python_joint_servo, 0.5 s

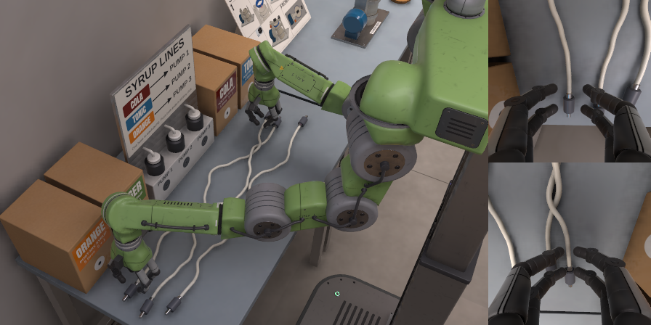R joints 2 -2 42 64 130 130 126, 520 -223 37, 1 -6 -100, 100 8 1, 12, tips 18 -15 146, 18 13 145, -18 14 146, -18 -13 146. L joints 27 10 50 34 141 112 116, 533 436 36, 1 6 -100, -100 1 -1, 37, tips 18 27 147, 18 -26 146, -18 -26 146, -18 26 146. Torso joints 786. Base. Camera -29 907 1198, 33 -59 -74, -88 -48 0
right.servo_j([0.027, -0.040, 0.740, 1.121, 2.265, 2.263, 2.200])
right.gripper.move(0.012)
right.move_thumb(0.018, -0.015, 0.146)
right.move_index(0.018, 0.013, 0.145)
right.move_middle(-0.018, 0.014, 0.146)
right.move_ring(-0.018, -0.013, 0.146)
left.servo_j([0.463, 0.177, 0.871, 0.592, 2.456, 1.959, 2.022])
left.gripper.move(0.037)
left.move_thumb(0.018, 0.027, 0.147)
left.move_index(0.018, -0.026, 0.146)
left.move_middle(-0.018, -0.026, 0.146)
left.move_ring(-0.018, 0.026, 0.146)
torso.move(0.786)
base.move(0.000, 0.000, 0.000)

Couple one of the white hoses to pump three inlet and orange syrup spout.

right.servo_j([0.022, -0.013, 0.682, 1.107, 2.308, 2.202, 2.244])
right.gripper.move(0.017)
right.move_thumb(0.018, -0.016, 0.146)
right.move_index(0.018, 0.017, 0.146)
right.move_middle(-0.018, 0.017, 0.146)
right.move_ring(-0.018, -0.016, 0.146)
left.servo_j([0.463, 0.223, 0.795, 0.571, 2.485, 1.902, 2.053])
left.gripper.move(0.030)
left.move_thumb(0.018, 0.022, 0.147)
left.move_index(0.018, -0.022, 0.146)
left.move_middle(-0.018, -0.022, 0.146)
left.move_ring(-0.018, 0.022, 0.146)
